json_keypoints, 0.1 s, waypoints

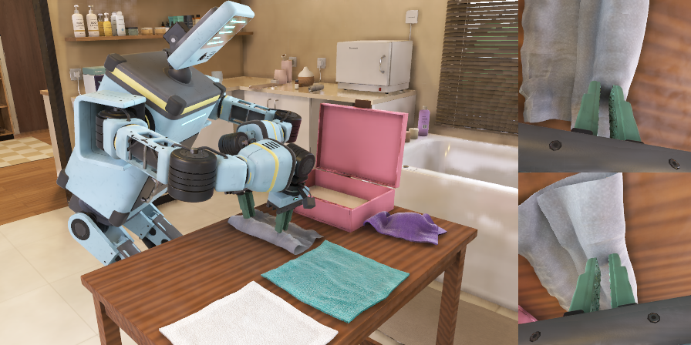R 483 -134 769, -23 12 -97, -49 -87 1, 12. L 367 -68 769, 22 -12 -97, -49 -87 0, 12. Base. Camera 754 -1196 1287, -28 91 -31, 96 29 -3
{"right": {"points": [510.4, -148.8, 885.1, 490.9, -120.2, 769.1, 475.3, -147.8, 769.3]}, "left": {"points": [340.0, -53.1, 885.2, 358.9, -81.8, 769.1, 374.6, -54.1, 769.2]}, "base": [0.0, 0.0, 0.000]}

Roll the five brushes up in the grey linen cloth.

{"right": {"points": [510.0, -149.8, 881.0, 490.5, -121.2, 764.9, 474.7, -149.3, 765.1]}, "left": {"points": [339.8, -53.0, 881.3, 358.6, -82.2, 765.3, 374.5, -54.0, 765.3]}}
